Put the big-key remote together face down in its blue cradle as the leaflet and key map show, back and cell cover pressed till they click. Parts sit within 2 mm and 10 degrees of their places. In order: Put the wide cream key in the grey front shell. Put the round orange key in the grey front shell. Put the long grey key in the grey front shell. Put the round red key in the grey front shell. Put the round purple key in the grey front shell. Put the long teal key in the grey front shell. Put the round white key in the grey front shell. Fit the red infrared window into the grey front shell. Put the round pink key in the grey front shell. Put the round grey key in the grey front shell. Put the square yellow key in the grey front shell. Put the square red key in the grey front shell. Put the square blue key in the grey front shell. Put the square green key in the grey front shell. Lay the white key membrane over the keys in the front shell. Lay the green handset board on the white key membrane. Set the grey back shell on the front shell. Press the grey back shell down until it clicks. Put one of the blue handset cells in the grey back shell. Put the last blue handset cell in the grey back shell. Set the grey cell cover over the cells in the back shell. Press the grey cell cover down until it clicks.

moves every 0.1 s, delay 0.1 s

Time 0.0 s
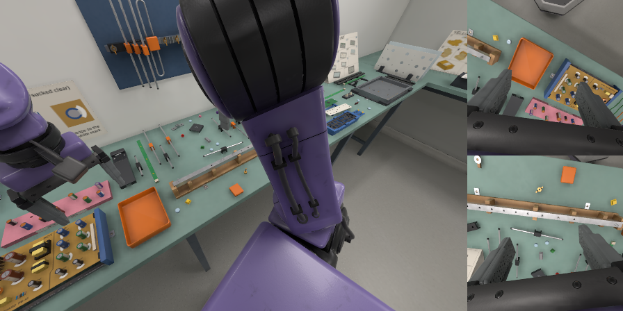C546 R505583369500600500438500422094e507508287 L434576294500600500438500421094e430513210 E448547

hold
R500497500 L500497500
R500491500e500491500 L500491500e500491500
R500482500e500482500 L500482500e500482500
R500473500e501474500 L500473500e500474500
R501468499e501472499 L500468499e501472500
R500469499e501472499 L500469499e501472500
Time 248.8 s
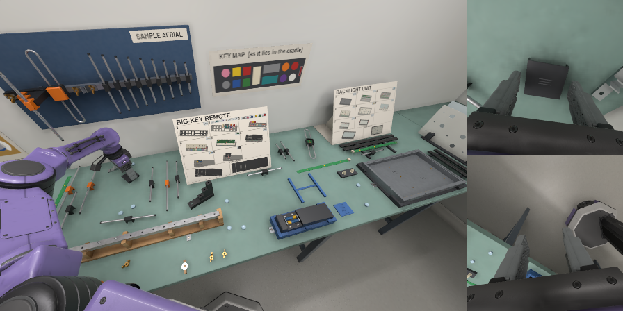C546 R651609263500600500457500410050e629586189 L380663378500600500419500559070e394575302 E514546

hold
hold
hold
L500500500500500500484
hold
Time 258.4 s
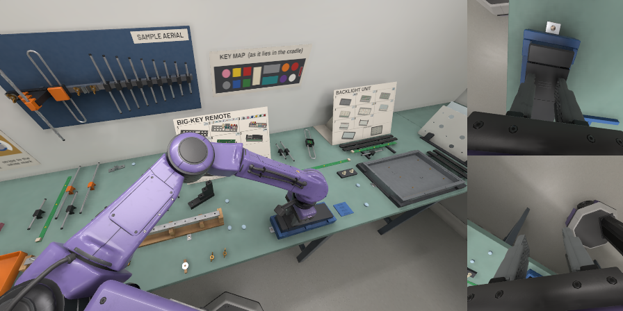C545 R651609264500600500457500410050e630587190 L558654319501600500474500597030e480566314 E514546

L499520500
hold
hold
L499511500
L499502500
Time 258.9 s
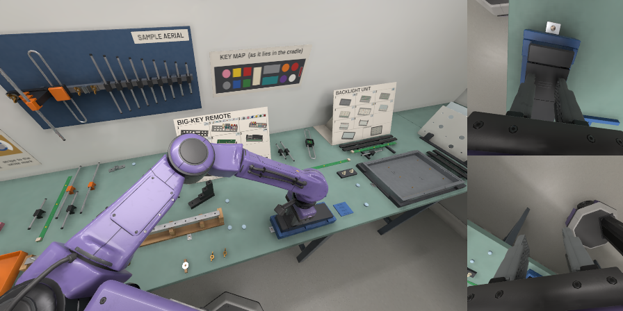C545 R651609264500600501457500410050e630587190 L558654319501600500474500597030e481567314 E514546

L499487500
L498472499
L492461495e486474502
L482458488500500500530e478471504
L473457483500500500500e470467505
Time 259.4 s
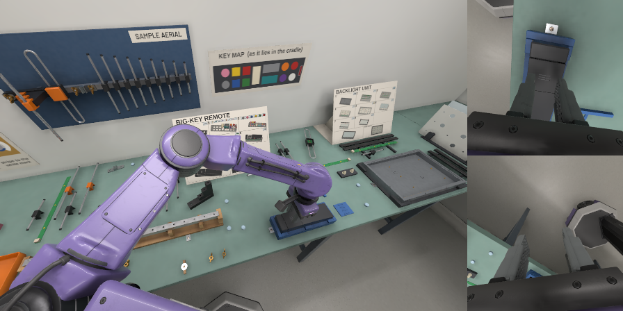C546 R651609263500600500457500410050e629586189 L556645317500600500475500597033e478561313 E514546

L469455481e466462502
L468455481e466463500
L470459482e468468498
L475467484
L481475488
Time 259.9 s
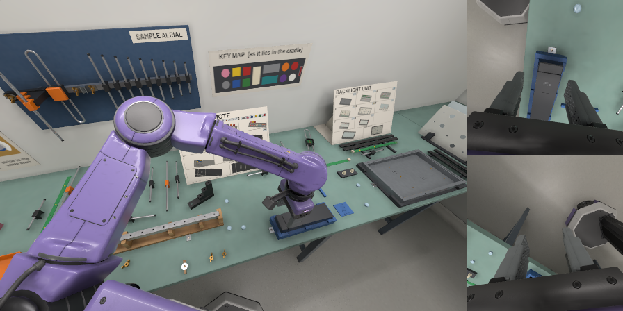C546 R651609263500600500457500410050e629586189 L544627310501600500475500597060e465547314 E514546

L489485493
hold
hold
hold
hold
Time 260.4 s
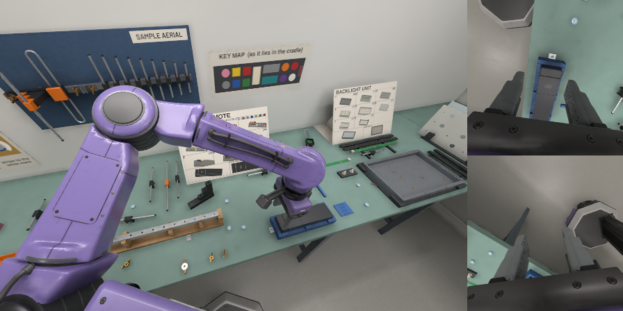C546 R651609263500600500457500410050e629586189 L540622308500600500475500597060e460542313 E514546

hold
hold
hold
hold
hold
